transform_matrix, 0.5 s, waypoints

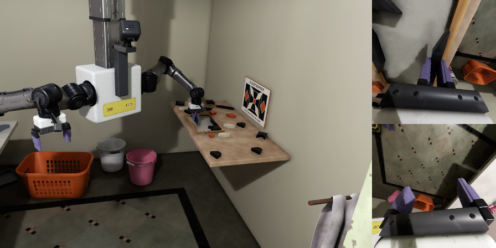R 378 -493 1130, 0 0 -100, 0 -100 0, 94. L 132 578 882, 0 0 -100, -50 -86 0, 17. Base. Camera 1373 -891 1636, -62 69 -39, 73 69 6
right matrix: 1.000 0.002 0.000 0.378 0.002 -1.000 -0.001 -0.493 0.000 0.001 -1.000 1.130; gripper: 0.094
left matrix: 0.864 -0.503 0.004 0.132 -0.503 -0.864 -0.004 0.578 0.005 0.002 -1.000 0.882; gripper: 0.017
base: 0.000 0.000 0.000

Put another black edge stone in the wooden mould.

right matrix: 1.000 0.002 0.000 0.378 0.002 -1.000 -0.002 -0.492 0.000 0.002 -1.000 1.131
left matrix: 0.853 -0.522 0.005 0.123 -0.522 -0.853 -0.004 0.581 0.007 0.001 -1.000 0.878; gripper: 0.008
